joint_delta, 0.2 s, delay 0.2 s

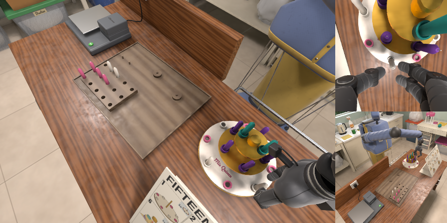R joints 113 -7 -111 91 -65 26 10, 645 276 118, -7 0 -100, -100 2 7, 23, tips 0 -24 177, 15 23 179, -15 21 178. Torso joints 575. Camera 898 178 594, -26 -43 -86, -85 52 0

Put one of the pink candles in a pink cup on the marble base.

R557533528510470555488500t500500500i500498500m500501500 T499
